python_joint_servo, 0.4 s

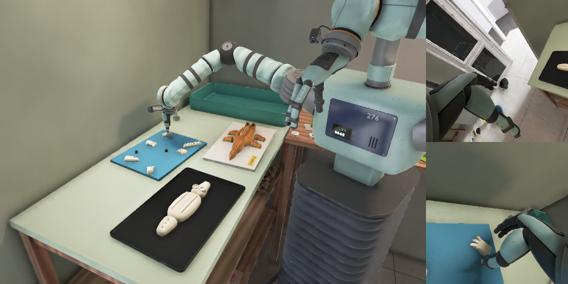R joints 86 107 -118 83 102 -84 146, 288 -721 917, 0 0 -100, -53 -85 1, 51, tips 13 7 104, 18 71 105, 3 71 105. L joints 141 51 -90 96 130 -98 104, 466 26 1266, 0 0 -100, -100 0 0, 81, tips 13 10 103, 18 -89 104, 3 -90 105. Torso joints 244. Base. Camera 936 278 1474, -60 -65 -47, -74 67 2
right.servo_j([1.508, 1.866, -2.055, 1.448, 1.772, -1.465, 2.544])
right.gripper.move(0.051)
right.move_thumb(0.013, 0.007, 0.104)
right.move_index(0.018, 0.071, 0.105)
right.move_middle(0.003, 0.071, 0.105)
left.servo_j([2.462, 0.888, -1.576, 1.669, 2.275, -1.705, 1.811])
left.gripper.move(0.081)
left.move_thumb(0.013, 0.010, 0.103)
left.move_index(0.018, -0.089, 0.104)
left.move_middle(0.003, -0.090, 0.105)
torso.move(0.244)
base.move(0.000, 0.000, 0.000)

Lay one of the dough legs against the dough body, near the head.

right.servo_j([1.440, 1.812, -2.079, 1.420, 1.757, -1.355, 2.546])
right.gripper.move(0.036)
right.move_thumb(0.013, 0.015, 0.105)
right.move_index(0.018, 0.062, 0.105)
right.move_middle(0.003, 0.063, 0.105)
left.servo_j([2.463, 0.889, -1.576, 1.671, 2.275, -1.705, 1.812])
